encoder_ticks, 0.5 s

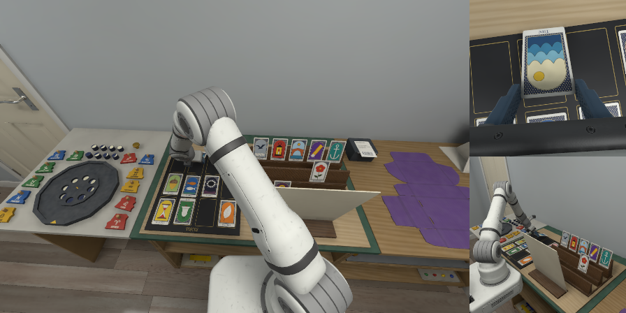R joints -38 50 95 -57 24 -84, 616 342 91, 48 -7 -88, -11 -99 1, 70. Torso joints 594. Base. Head 0 48. Camera 3 151 803, 67 0 -74, 0 -100 0
1612,2620,3130,1396,2325,1089,70,594,0,0,2048,2047,2594

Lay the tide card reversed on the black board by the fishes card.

1610,2635,3120,1356,2310,1109,69,594,0,0,2048,2049,2593
